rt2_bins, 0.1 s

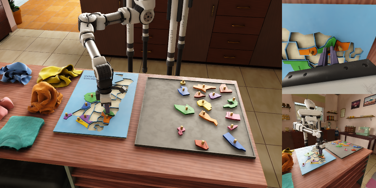R 810 64 816, 0 0 -100, 85 53 0, 9. Base. Camera 1524 566 1631, -70 -32 -64, -41 91 1

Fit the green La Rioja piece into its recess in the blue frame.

0 128 128 128 128 128 128 254 128 128 128
